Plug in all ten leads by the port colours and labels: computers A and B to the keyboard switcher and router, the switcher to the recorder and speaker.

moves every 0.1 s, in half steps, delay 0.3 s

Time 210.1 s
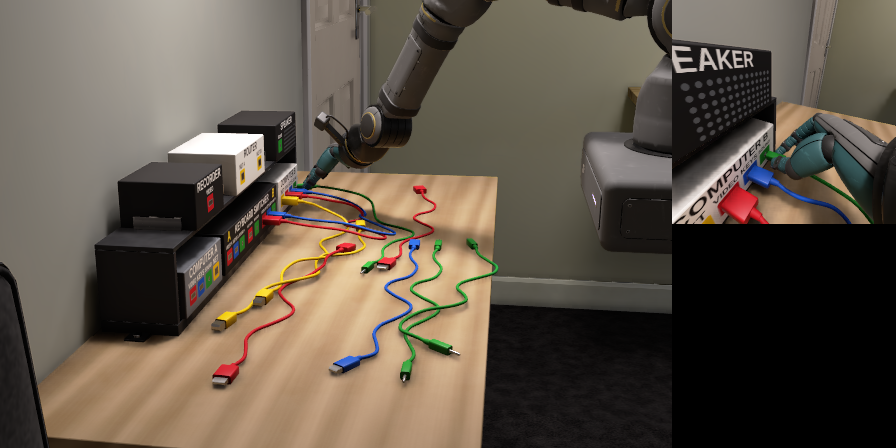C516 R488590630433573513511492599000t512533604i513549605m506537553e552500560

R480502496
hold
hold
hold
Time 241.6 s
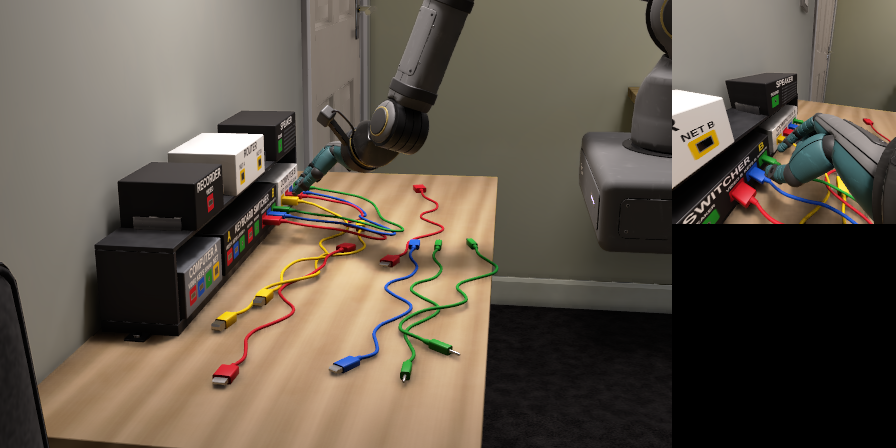C516 R486579585426567510505491599013t513521605i513557606m506536559e555482552

R481500410507456501500m500500502
R480500408504454500500
R478500409500454500500
R478500407499454498500
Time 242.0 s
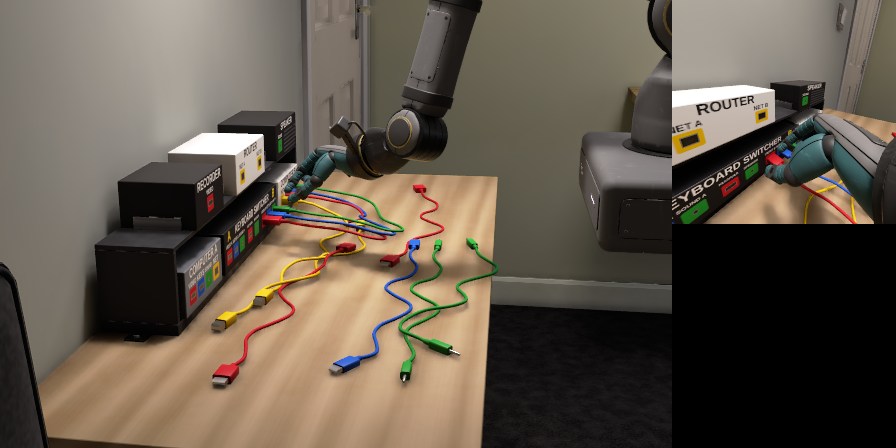C516 R484578568426567497480482596013t513521605i513557606m506536561e554481549

R478500407497456499500
R480500408497456497500
R479500411493456494500
R478500413491456491500
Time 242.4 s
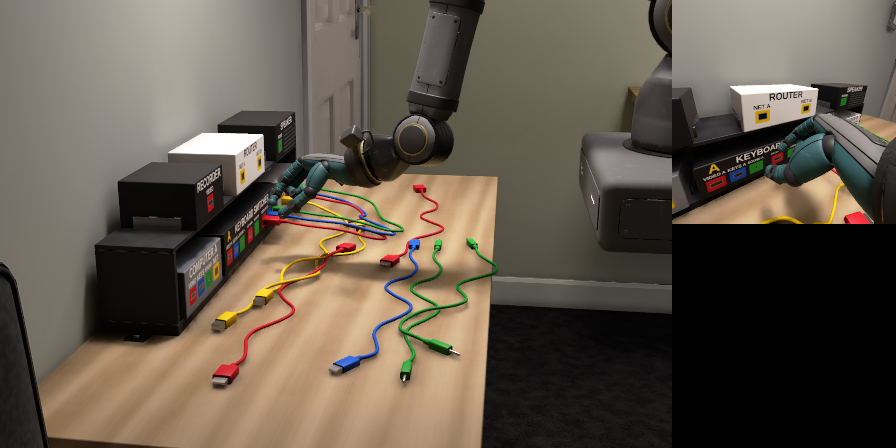C516 R480578551429567477453480586013t513521605i513557606m506536563e553481546

R478498413491456489500
R477500416490458487500
R478502418489460485500
R480508428491464484500
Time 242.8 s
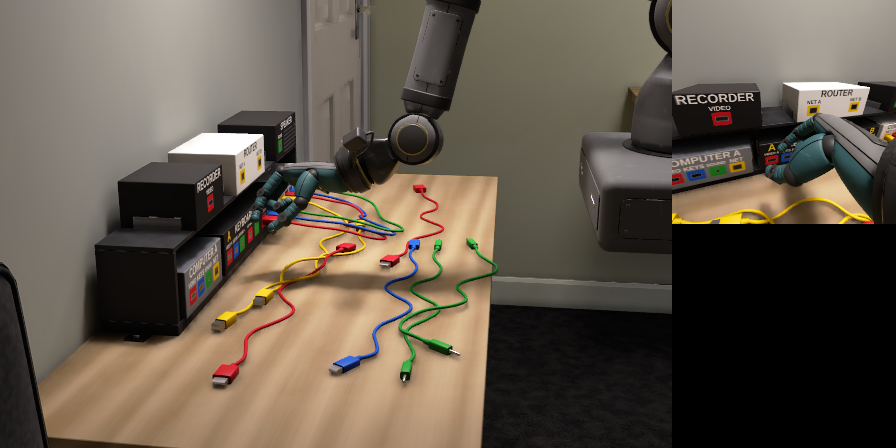C516 R477579535439568459433484573013t513521605i513557606m506536563e553481545

R484512439492470486500
R490516463496480491500
R496516482
hold
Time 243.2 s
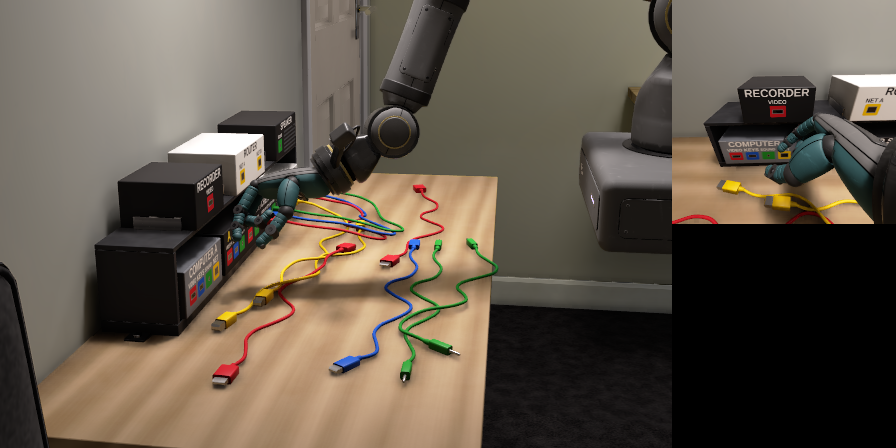C516 R473579519458569441416494554013t513521605i513557606m506536563e552482546

R500504500
hold
hold
hold
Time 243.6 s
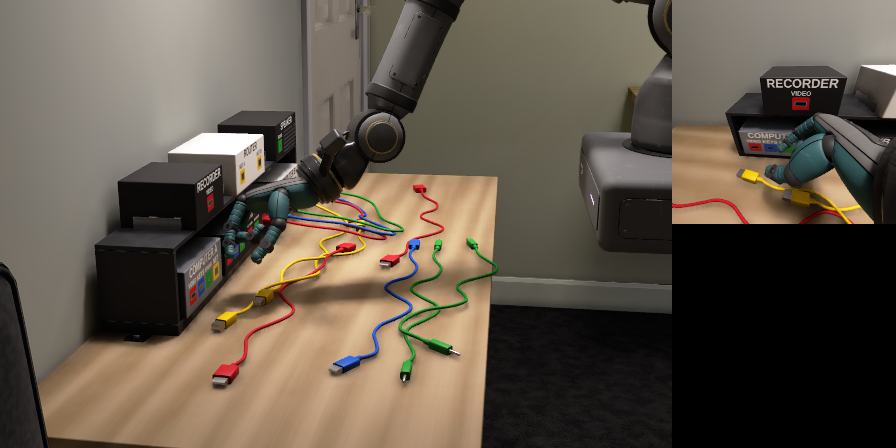C516 R472582512469570435410500543013t513521605i513557606m506536563e551486548

R498506495
R495514489
R489528476500498500500
R486538469500496500500
R483548462500494500500
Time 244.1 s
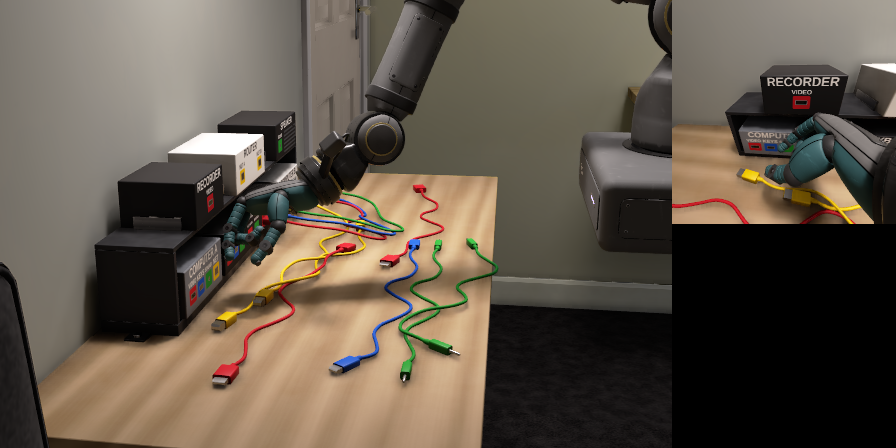C516 R472582512469569435410500544013t513521605i513557606m506536563e551486547

R484550461
R489548470500496500500
R494540483
R498528495
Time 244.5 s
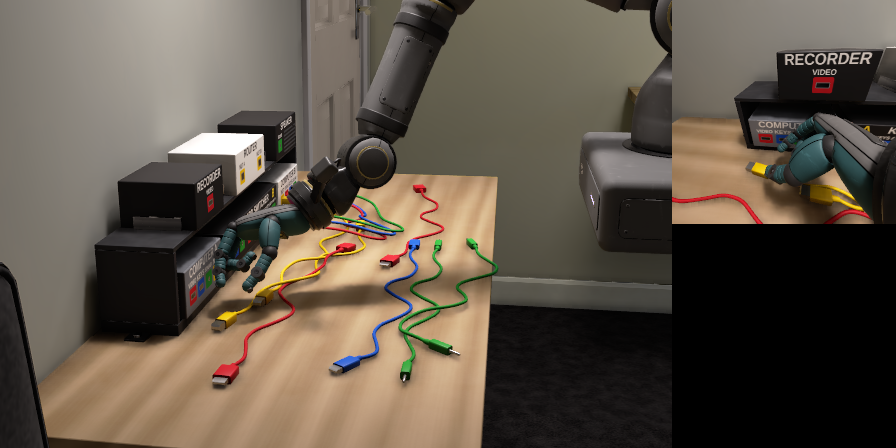C516 R470589507470569435409500542013t513521605i513557606m506536563e547492545

R500518500
hold
hold
hold
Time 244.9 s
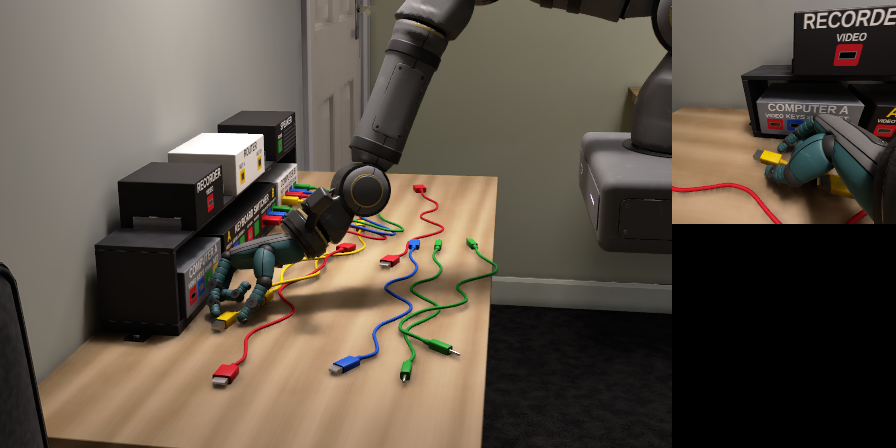C516 R468597502471569434408500540013t513521605i513557606m506536563e544500543

R500502500t499506500i500494500
hold
Ri500493500
Rt498506499i500492499
Rt498506499i500492499
Rt499502499i500496499
